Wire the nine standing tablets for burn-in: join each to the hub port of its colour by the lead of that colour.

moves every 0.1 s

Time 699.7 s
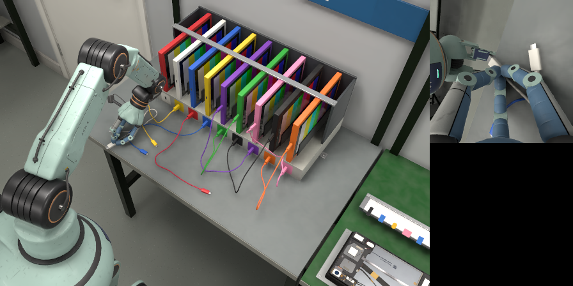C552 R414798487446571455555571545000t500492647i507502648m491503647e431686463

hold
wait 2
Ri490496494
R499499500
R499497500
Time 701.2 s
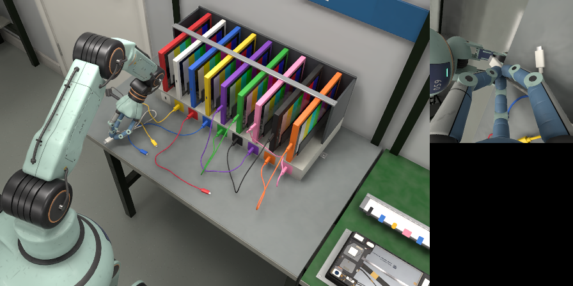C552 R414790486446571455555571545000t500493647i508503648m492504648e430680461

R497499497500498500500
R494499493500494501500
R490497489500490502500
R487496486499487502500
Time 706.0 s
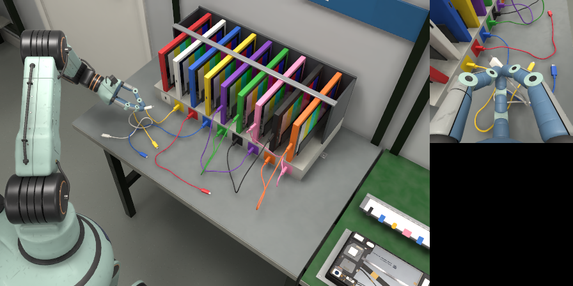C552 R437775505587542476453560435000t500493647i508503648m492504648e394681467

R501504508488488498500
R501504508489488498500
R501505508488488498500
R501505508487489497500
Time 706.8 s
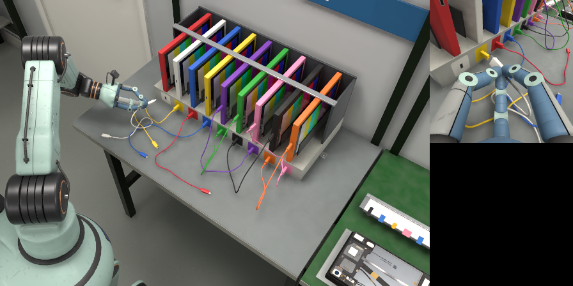C552 R438779513595529494485531406000t500493647i508503648m492504648e391688470

R501507507488489496500
R502506506489489495500
R502506504490490496500
R501506503491492497500
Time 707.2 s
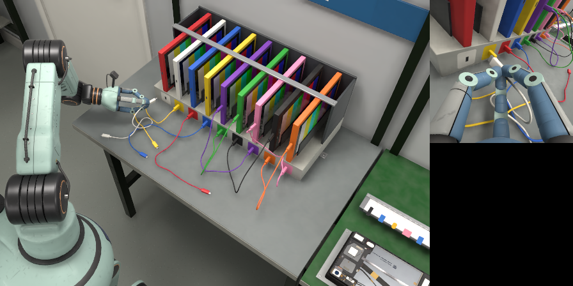C552 R439781516597523505502515401000t500493647i508503648m492504648e390691471

R501504502492493497500
R501504502493493497500
R502505503493493497500
R502506503493494497500
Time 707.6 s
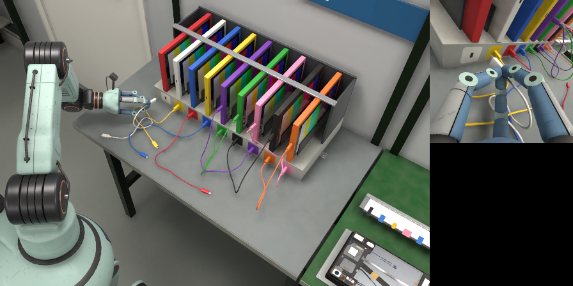C552 R439783517597520513512503401000t500493647i508503648m492504648e390693472

R501506502493494498500
R502507503493494498500
R506511507495495498500
R509515511497497499500
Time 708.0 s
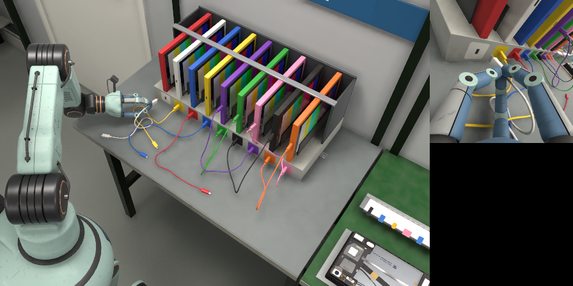C552 R441787519596518519521493402000t500493647i508503648m492504648e391696473

R509513511
R507509509
R504504505500499500500
hold
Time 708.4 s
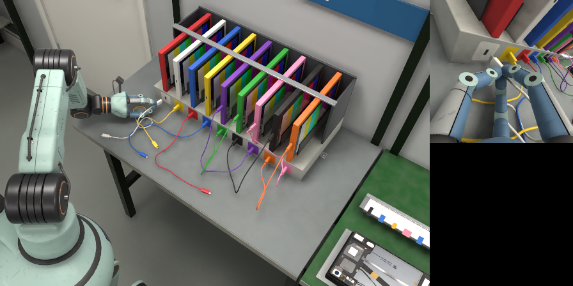C552 R444791523596518520522492403000t500493647i508503648m492504648e393701474

hold
hold
R500501501
R501501503500499500500
R502501505
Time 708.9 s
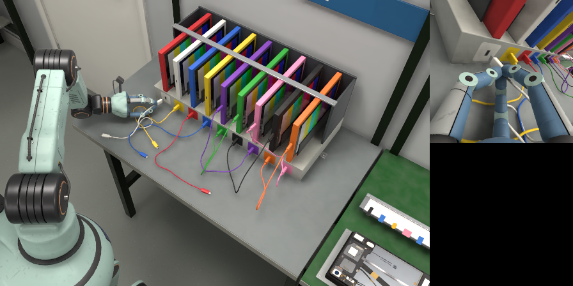C552 R444791524596518521523492403000t500493647i508503648m492504648e393702474

R502501505500499500500
R502501503
R501501502500499500500
R501500502
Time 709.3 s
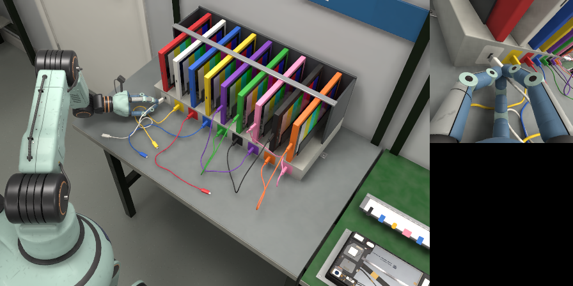C552 R445791525596518522524492403000t500493647i508503648m492504648e394702474

R501500502
R501500501
R501500501
R503499500
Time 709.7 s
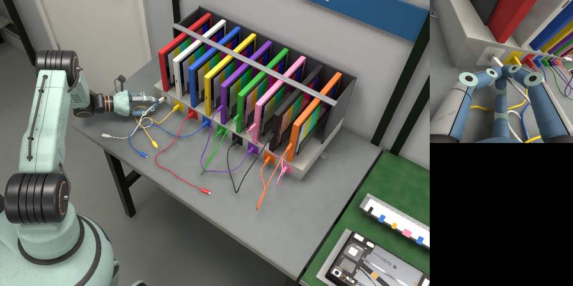C552 R445791526596518522524492403000t500493647i508503648m492504648e394702474

R503498500
R502498501
R501500503499500500500
R501501503
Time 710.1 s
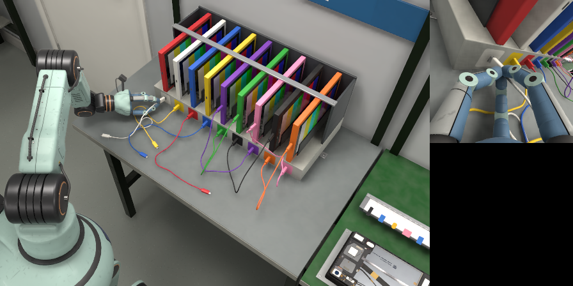C552 R446791526596518522524491403000t500494647i507504648m492504648e395702474

R502502503498500499500
R502503503497499499500
R503504504497499499500
R503504504497499499500
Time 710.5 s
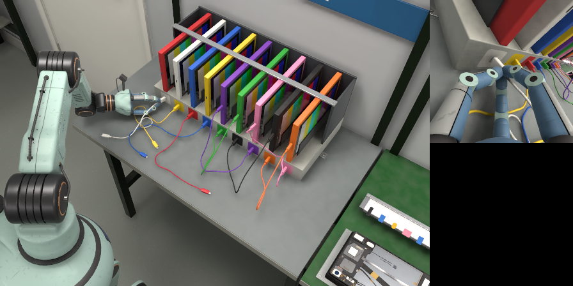C552 R446792527596518522524487404000t500495647i508505648m493505648e395704474

R504504505
R505502505
R504501505
hold
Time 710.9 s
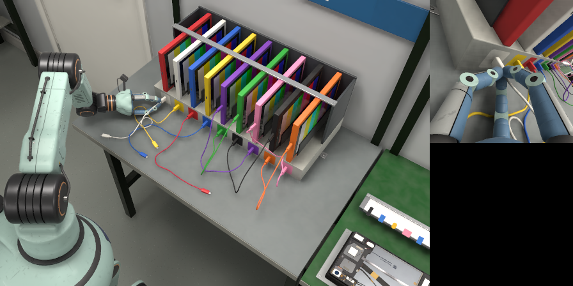C552 R447793528596517522524485404000t500495646i507506648m492505648e395705475

hold
R503501502
R501501500
R500501499
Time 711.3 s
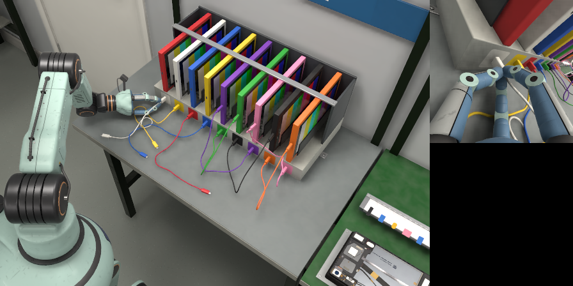C552 R447793528596517522525486404000t500495646i507505648m492505648e395705475

R499500498
R499500497
R498500497
R498500498499500500500
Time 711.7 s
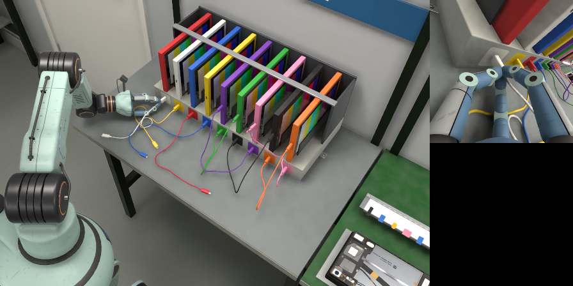C552 R447793527596518522525485404000t500494647i507504648m492503648e395704475

hold
hold
R498499499
R498498499t500502498i495497496m505498496
R496496500t500494499i503502498m498503498
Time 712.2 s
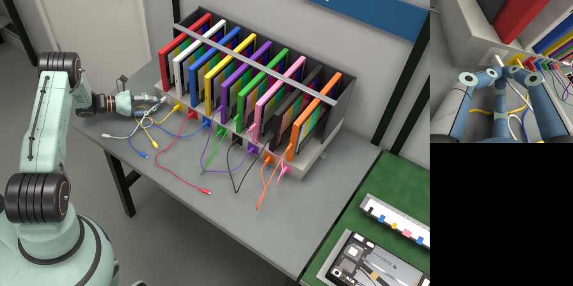C552 R446793527596518522525485404000t500493647i507504647m491503648e395704474

R493495501t500489500i508505499m493506499
R487494502t500489500i509505500m493506499
R482493503m493506500
R479487503t500497500m497502500
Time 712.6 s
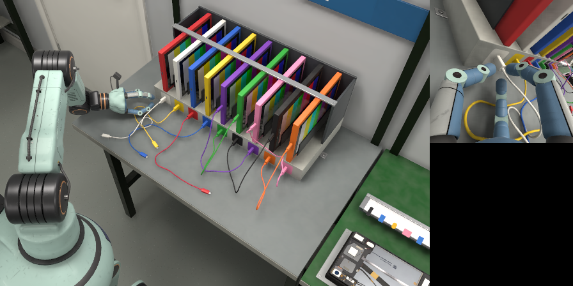C552 R440790528596518522525485404020t500482646i515509646m484509646e392703474

R480483501
R487488500
R495495500
hold
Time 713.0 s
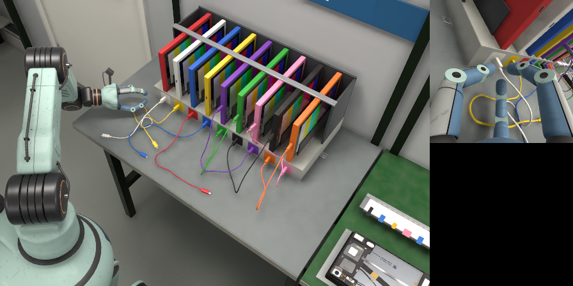C552 R436785528596518522525485404021t500481646i516509647m484509646e388699473

hold
R499497498503502501500t500505500i496498500m504498500
R497492495506505501500
R496488492510508501500t500505500i496498500m504498500
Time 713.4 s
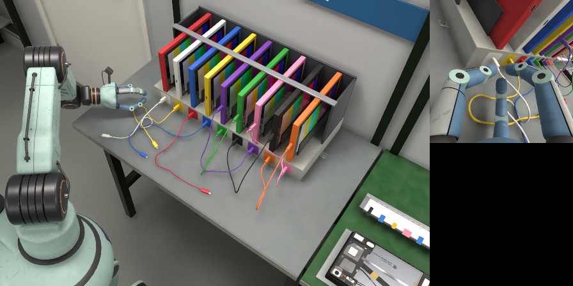C552 R435783527597518519520491402014t500486647i513507647m487508646e388698473

R497486489513511501500t500504500i496498500m504498500
R498486488514512501500t500502499i497498499m503498499
R499488489514512501500t500505497i493496496m507496496
R501491489514512501500t500501499i498499499m502499499
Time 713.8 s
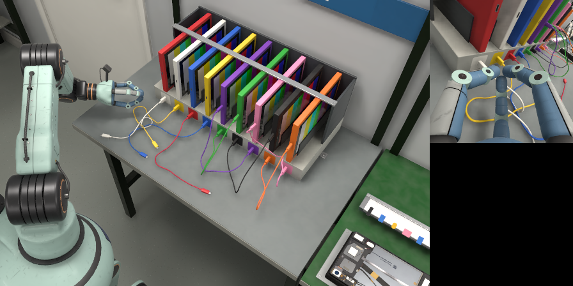C552 R434777521598517505503512401003t500490645i508505645m492505644e387695472

R503492490514512501500t500503499i495497498m504497498
R504492490515512501500t500505498i493496497m506496497
R504493490514512500500t500506498i492495496m507496496
R504495490514512500500t500503499i496498498m504498498
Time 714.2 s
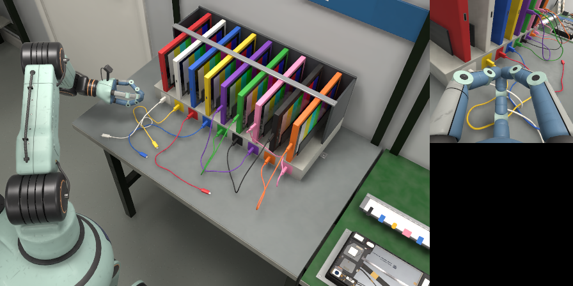C552 R436774516598518492486533407000t500492645i506503644m493503644e388694472

R505495490514513500500t500498501i501501501m498501501
R506495491514513500500t500497502i503502502m497502503
R506496491514512500500i503502502m498502502
R505497490514512500500
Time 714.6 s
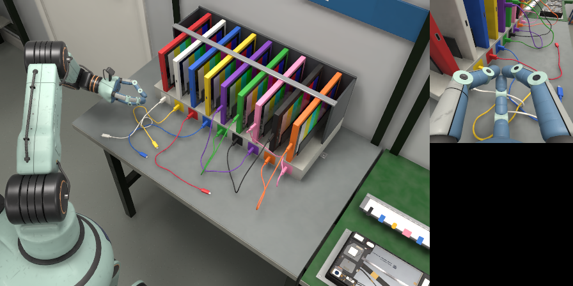C552 R438772512595521478470552420005t500489647i509505646m491505646e391693471

R505498490514512501500
R505498491514513500500
R505499491514513500500
R504501491513513500500
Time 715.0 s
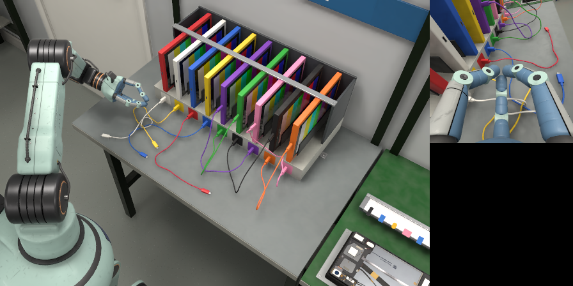C552 R440772507590528465456567440006t500489647i509505647m491506646e394691471

R504502491513513500500
R504503491513513500500
R504504491513513500500
R503505491513513499500
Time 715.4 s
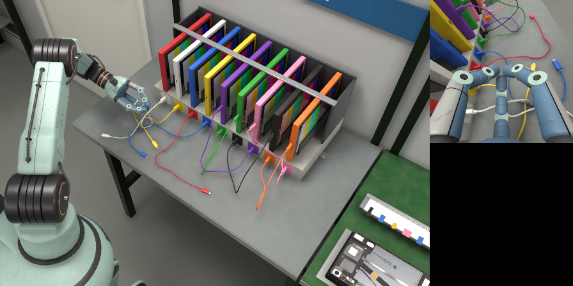C552 R441774503582535455447577464006t500489647i509505647m491506646e397690471

R503506492513514499500
R502506492513514500500
R502507492513514500500
R502507492512514499500
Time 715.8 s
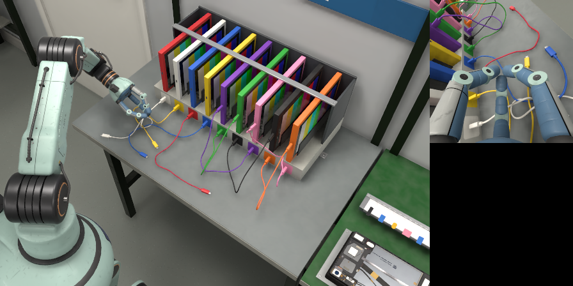C552 R442777499572544446443582491006t500489647i509505647m491506646e401689471

R502508492512514499500
R502508492512514499500
R502507492511514499500
R502507493511515499500
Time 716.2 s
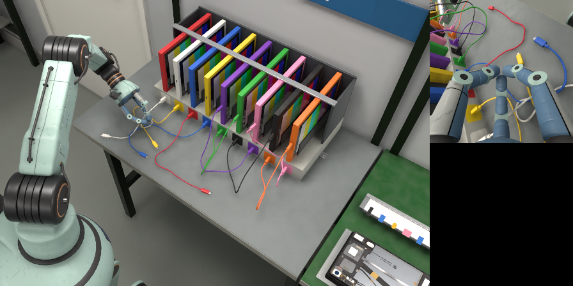C552 R442781496561553441446582518006t500489647i509505647m491506646e405688470

R502508494512515499500
R502508494512515499500
R502507494511515499500
R502508494510515499500
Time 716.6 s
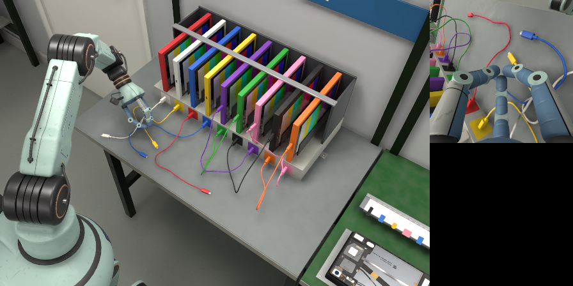C552 R443784493548562438455578543006t500489647i509505647m491506646e410686469

R502508494510515499500
R502506496508512499500
R501505497506508499500
R501513498
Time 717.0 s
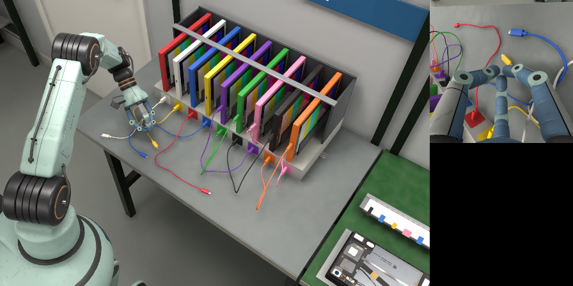C552 R443788491540568438464573558006t500489647i509505647m491506646e413684468

R501520499
R500519500
R500513499
R500506499
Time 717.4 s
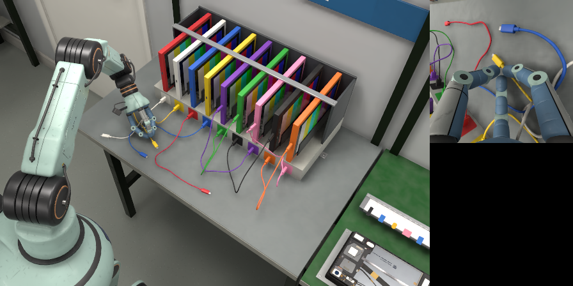C552 R443795491540568438464574557006t500489647i509505647m491506646e414689469

R500502500
hold
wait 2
R501501498
R502501496
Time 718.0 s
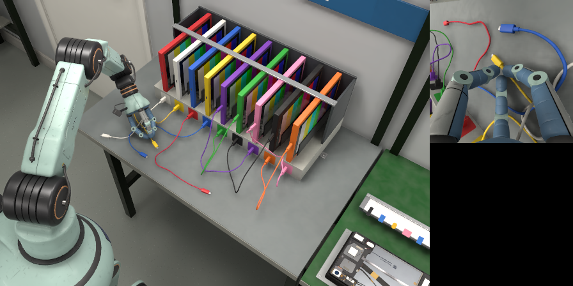C552 R444795490540568438464573558006t500489647i509505647m491506646e414690469

R503502495500499500500
R503502495
R503502495500499500500
R502502496500499500500
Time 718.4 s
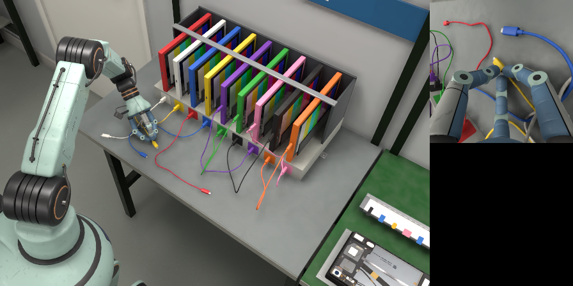C552 R445796488541568439463573557006t500489647i509505647m491506646e414689469

R502503497500499500500
R501503498
R501503499
R500503500
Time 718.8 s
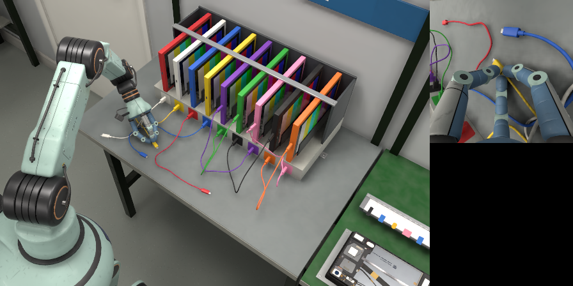C552 R445797487541568439463573557006t500489647i509505647m491506646e415689469

R500503500
R500502500
R500502500
R500503500
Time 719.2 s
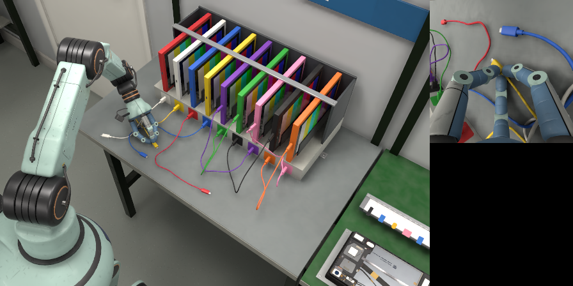C552 R445798487541568439463573557005t500489647i509504646m491505646e415689469

R500504500
R500500500
Ri500503501m499502501
Ri501503501m499502501
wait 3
Rt500505500i496499501m504499501
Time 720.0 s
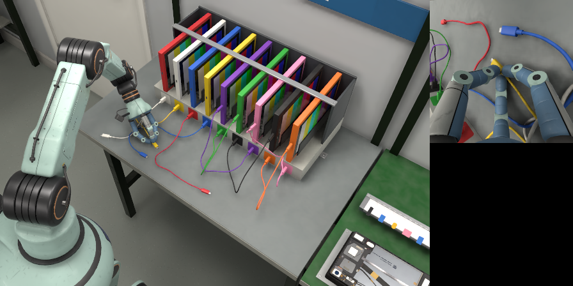C552 R445798487541568439463573557005t500489647i509504646m491505646e415689469

Ri496498500m504498500
Rt500505500i495498500m504498500
Rt500506499i494497499m506497499
Rt500507499i493497499
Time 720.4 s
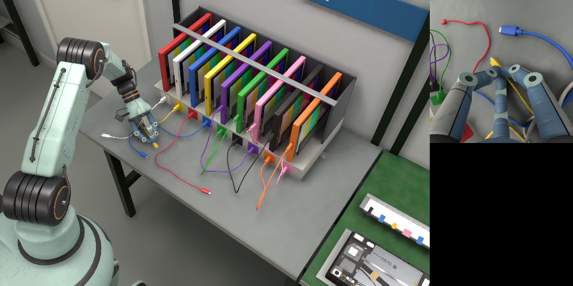C552 R445798488541568439463573557000t500492648i507503648m493503648e415689469

R501502499t500508499i493497499m507497499
Rt500506497i494498497m506498497
Rt500511495i488495494m511495494
R501503499t500512494i487494493m513494493
hold
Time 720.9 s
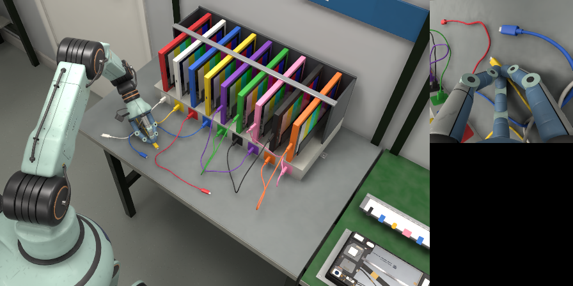C552 R445798488541568439463573557000t500493649i506502649m494503648e415690469

Ri487494493
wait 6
R500502499
R500500499
R501497499
R501492499
R500487500i487493492m512493493
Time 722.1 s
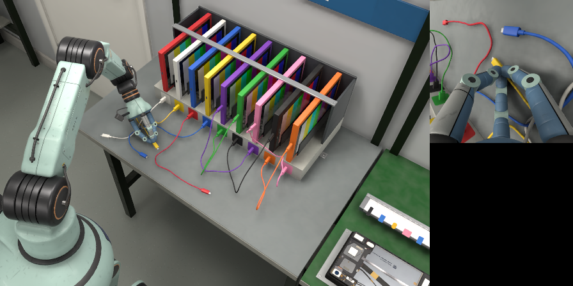C552 R446796487541568439463573557000t500494649i506503649m494504649e415688469

R499483500t500512494i486492492m513492492
R500482500t500513493i484491491m515491491
R500488500t500514493i483491490m516491490
R500496500t500514492i483490489
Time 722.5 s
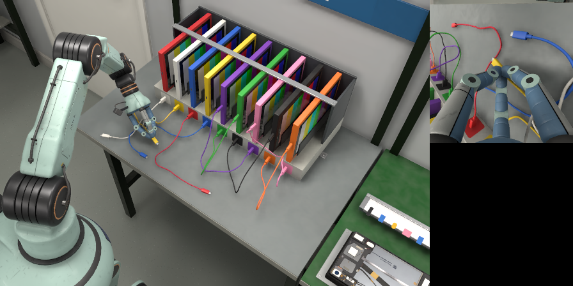C552 R445790487541568439463573557000t500494649i506503649m494504649e415683467

hold
Rm516490490
Rt500514493
hold
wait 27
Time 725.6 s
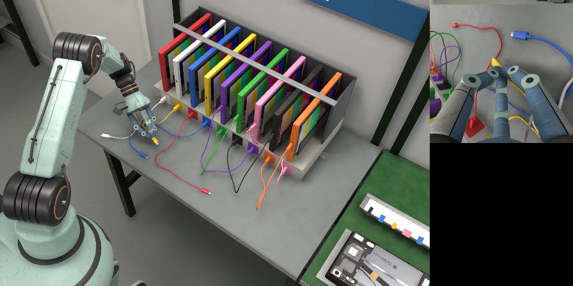C552 R445790487541568439463573557000t500494649i506503649m494504649e415683467

hold
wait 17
R503500495499500500500
R507500490498500500500
R512498483496499499500
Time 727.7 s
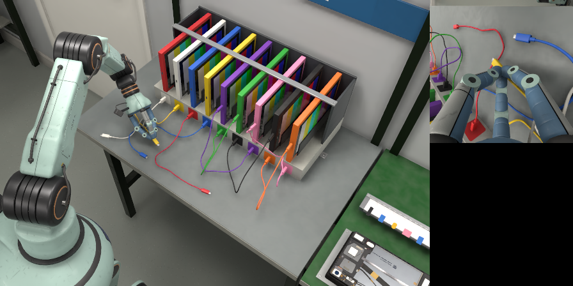C552 R447790485541567438463574556000t500494649i506503649m494504649e415683466

R516497478495499499500
R519495476494499500500
R519493476493499500500
R520491478493498500500
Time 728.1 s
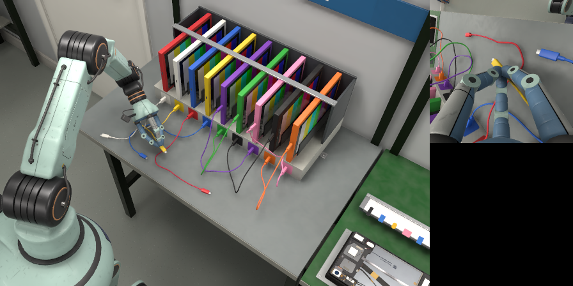C552 R454788475542561433462579548000t500494649i506503649m494504649e420680464

R519490480493498500500
R519488481492497501500
R519486483491497501500
R519482484491496501500
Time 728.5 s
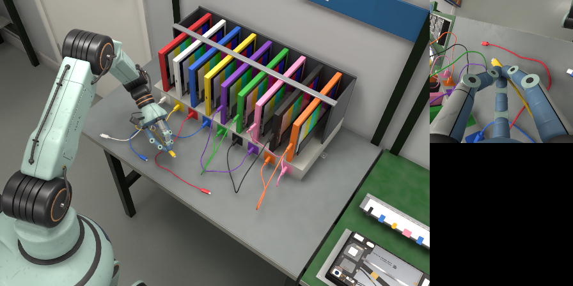C552 R463782467545554429459583537000t500494649i506503649m494504649e424678462

R517480485491495502500
R516477486491494502500
R514477487491494502500
R511481491492495502500
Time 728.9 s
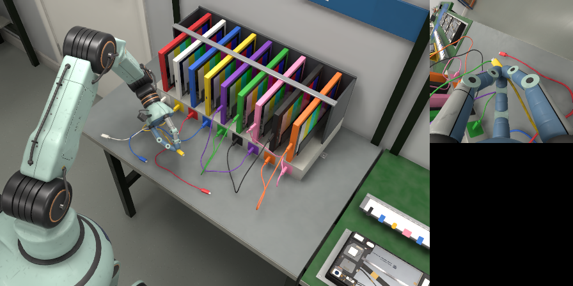C552 R470772461549546426454586523000t500494649i506503649m494504649e426673458

R508488494495497501500
R504494497497498500500
R501498499
hold
